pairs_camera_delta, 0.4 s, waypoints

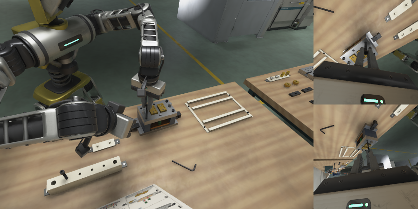R -89 47 495, 25 9 96, -89 -36 27, 21. L -38 4 637, -8 71 70, -89 -36 26, 12. Base. Camera 627, 8 -71 -70

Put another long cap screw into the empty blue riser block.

R: position x=+0 y=+0 z=+0 | L: position x=-3 y=+32 z=+32 grip=-12 | base forward=+0 left=+0 turn_left=+0.0
